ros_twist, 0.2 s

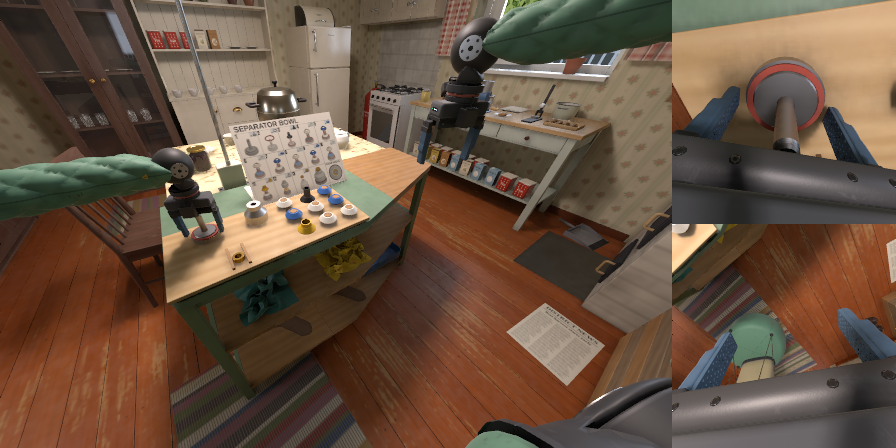R 602 -398 1054, 0 0 -100, 0 -100 0, 110. L 750 257 821, 0 0 -100, 0 -100 0, 90. Camera 140 -20 1262, 77 -18 -62, -23 -97 0

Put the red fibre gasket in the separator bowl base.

right_twist: {linear: {x: 0.000, y: 0.000, z: 0.000}, angular: {x: 0.00, y: 0.00, z: 0.00}}
right_gripper: {position: 0.110}
left_twist: {linear: {x: -0.001, y: -0.002, z: 0.006}, angular: {x: 0.00, y: 0.00, z: 0.00}}
left_gripper: {position: 0.090}
